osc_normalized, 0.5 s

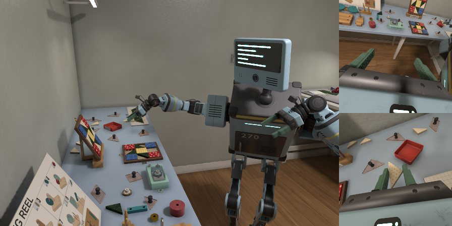R 81 -831 91, 37 -72 -58, -89 -45 -1, 37. L 391 18 249, 27 -80 -54, -94 -34 3, 110. Base. Camera 1447 -73 637, -90 -31 -31, -33 94 0

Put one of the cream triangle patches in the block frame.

[0.000, 0.000, 0.000, 0.000, 0.000, 0.000, 0.43, 0.000, 0.000, 0.000, 0.000, 0.000, 0.000, -1.00, 0.144, 0.349, 0.058]
